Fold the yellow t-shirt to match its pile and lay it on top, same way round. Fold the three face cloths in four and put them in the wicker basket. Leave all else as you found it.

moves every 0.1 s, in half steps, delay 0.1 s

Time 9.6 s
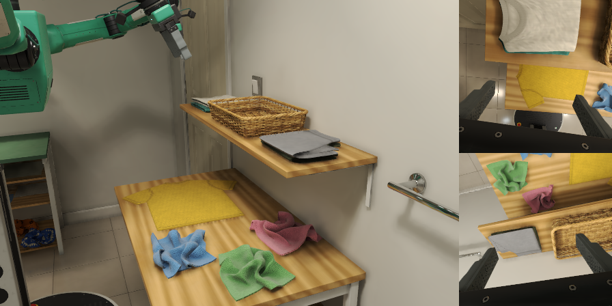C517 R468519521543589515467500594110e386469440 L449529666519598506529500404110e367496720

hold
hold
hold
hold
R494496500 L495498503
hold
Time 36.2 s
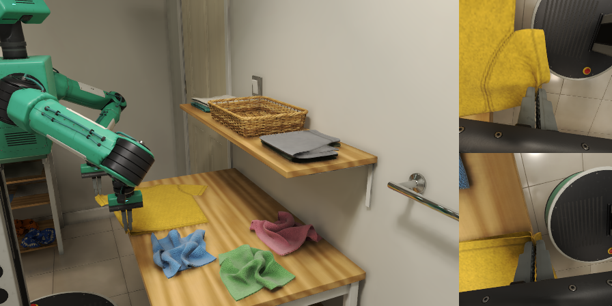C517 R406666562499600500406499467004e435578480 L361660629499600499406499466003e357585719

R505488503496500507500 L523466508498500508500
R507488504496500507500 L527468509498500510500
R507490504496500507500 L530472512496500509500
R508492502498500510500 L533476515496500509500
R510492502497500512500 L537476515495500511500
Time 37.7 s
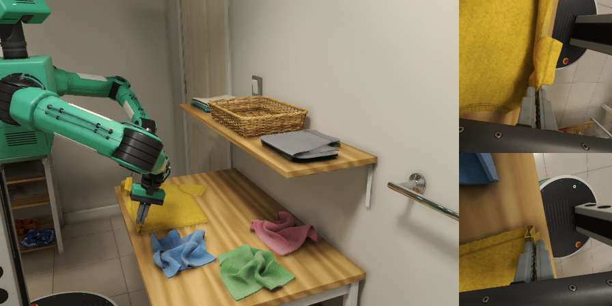C517 R416662566466593488412464468004e440572487 L394647640466593488412464469003e364566721

R513502505495500513500 L545514517495500513500
R511502505495500513500 L543518517497500514500
R510504502495500513500 L539520516497500512500
R509504504497500512500 L538522514495500511500
R509504504497500512500 L534524513496500509500
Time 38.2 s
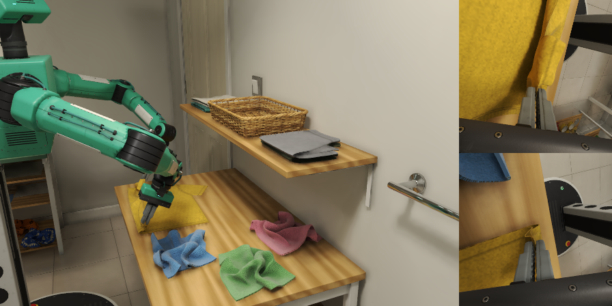C517 R419663567455588484417452471004e441574491 L406652645455588484417452471003e369570716

R510506502496500509500 L530526512498500510500
R508506502496500507500 L526530511498500508500
R506506501496500507500 L522532510499500506500
R504508501499500506500 L519532507499500504500e521516474
R504510501499500504500 L515532506499500504500
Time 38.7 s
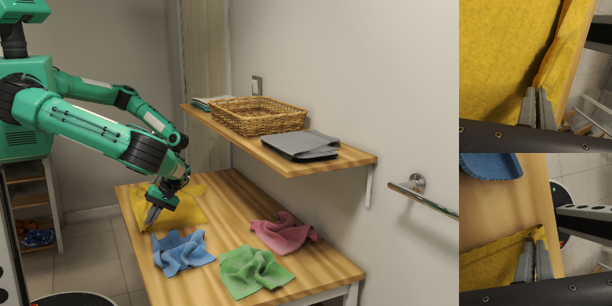C517 R422665568448583481421445472004e441576495 L414660648448583482422445472003e374576710

R500508500 L509534504
R500506500500500502500 L503534503500500502500
R498504501 L500520502
hold
hold
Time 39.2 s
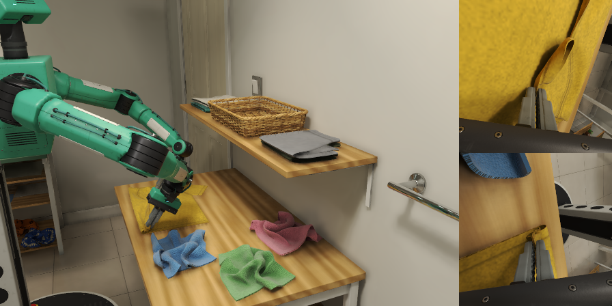C517 R422667568446582481423443472004e441578496 L416667649446582481423443472003e376580705

L498498500
hold
R498498500500500500510 L498500500500500500510
R500498500500500500506 L500498500500500500507
R502496500500500500511 L502496500500500500507
R504494501 L504494501
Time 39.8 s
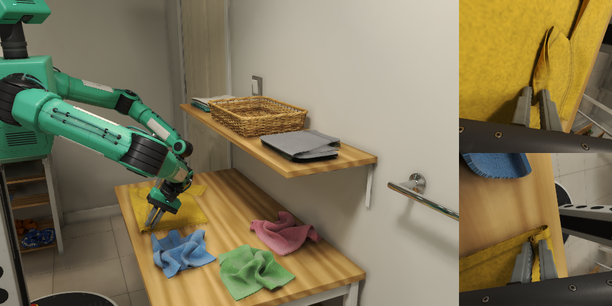C517 R423667568446582481423443472011e441578496 L416667649446582481423443472010e377580705

R506492501498500500508 L505494503500500500515
R509494504 L509494504
R513496505500500500500e505494512 L513496507
R517496506503500497500 L517496506501500496500
R519496507504500491504 L519496507503500488504
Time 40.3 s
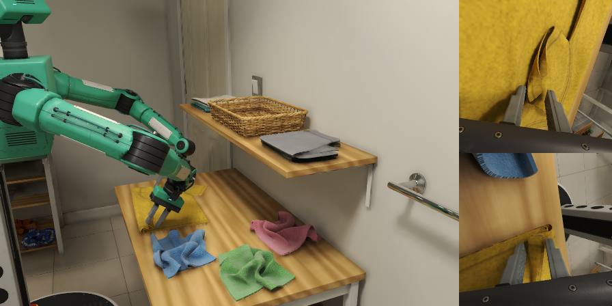C517 R426666569446582481423443472028e442577497 L419666650446582481423443472028e377580704

R520496509506500485500 L519496507506500485500
R520496509504500483500 L518496509506500485500
R521496507504500484500 L520498509506500485500
R521496507506500485504 L522498510506500483504
R521496507506500485500 L521496507506500483500e503486503
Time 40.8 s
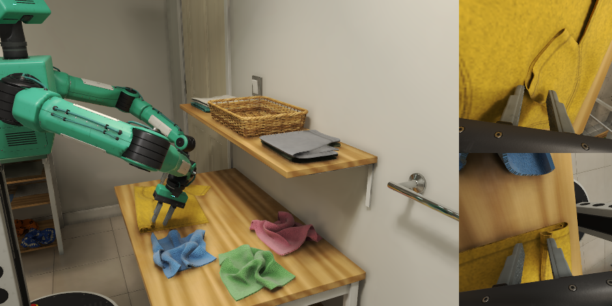C517 R432666571457589485416455470036e443575497 L425666652457589485416455470036e377577706

R521496507506500483500 L521496507504500484500e503486503
R522494510506500483500 L520494509506500485500
R526492511506500483500 L522492510506500483500
R534488513507500479500 L529488509508500477500
R542486515508500475500e504480499 L534486513509500473500
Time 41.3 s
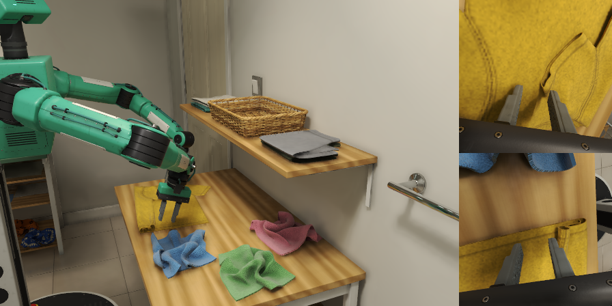C517 R438665574472595490410470468036e443572495 L432665654471595490410470468036e377574707

R547484518509500471500 L536484513509500473500
R547482518511500472500 L537484515511500472500
R543484517511500474500 L534484513511500474500
R538486514508500477500 L529486509507500479500
R524490510504500484500 L519490507505500487500
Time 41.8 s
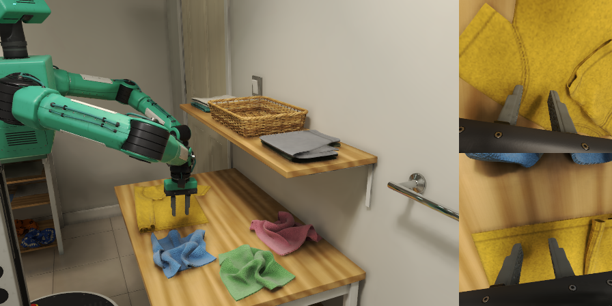C517 R451661578496600499406495467036e444568494 L441661657495600499406495466036e376569710

L507494504502500492500
hold
hold
hold
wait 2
R496500499
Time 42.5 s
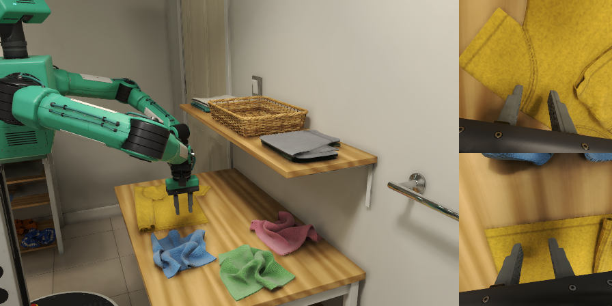C517 R453660579500600500406500467036e444567494 L443660658500600500406500466036e376568711

hold
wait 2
R498496500
Re502500500 Le505500497
Re502504499 Le504504499
Re503512497 L498496500e501512502
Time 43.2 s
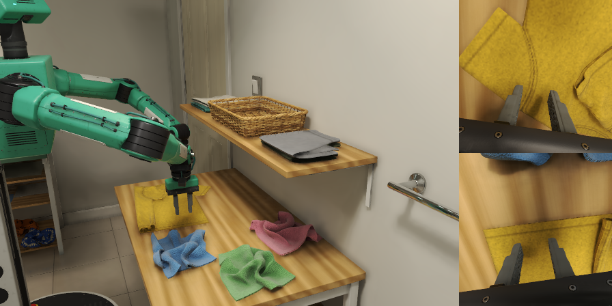C517 R453660579500600500406500467036e444567493 L443660658500600500406500466036e376568711

R500496500e501516496 Le501516504
Re501518494 Le501518504
Re501518494 Le501520504
Re501520494 Le501522504
Re501522494 Le501522504
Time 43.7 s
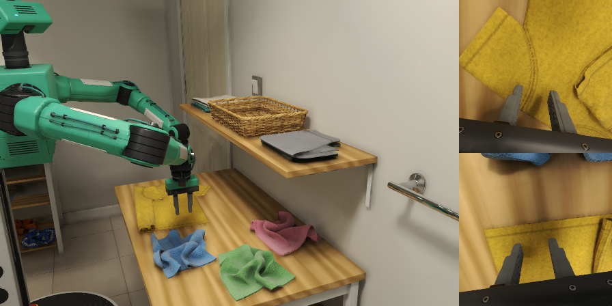C517 R453660579500600500406500467036e444571492 L443660658500600500406500466036e375571713

Re501522496 Le501522504
R498498501e501522496 Le501522502
Re501520496 Le501520502
L498500500
R498500500500500500500e500512498 Le502514499
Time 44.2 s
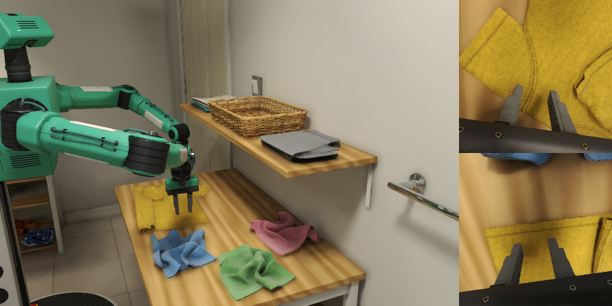C517 R453660579500600500406500467036e444577490 L443660658500600500406500466036e374576715

R498500500e500514500
Re500512500
hold
hold
hold
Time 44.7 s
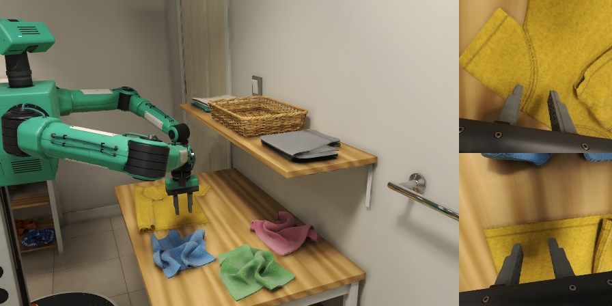C517 R453660579500600500406500467036e444579489 L443660658500600500406500466036e374578715

R506502501 L507512504500502500500
R513506505 L518524509500506500500
R519508507500502500500 L522530510500506500500
R523510508 L525528508500506500500
R525510508500502500500 L527518507
